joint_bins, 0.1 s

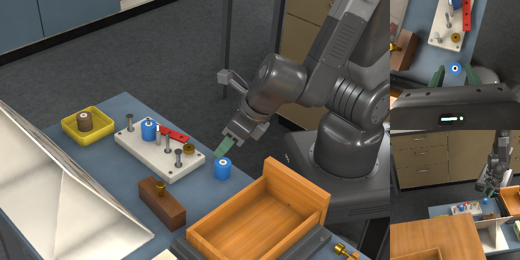R joints -27 14 137 -56 29 -66, 362 15 940, 35 -27 -90, -61 -79 0, 48. Torso joints 443. Camera 586 826 1641, -15 -77 -62, -98 18 1

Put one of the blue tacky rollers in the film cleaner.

131 132 130 119 124 136 111 128
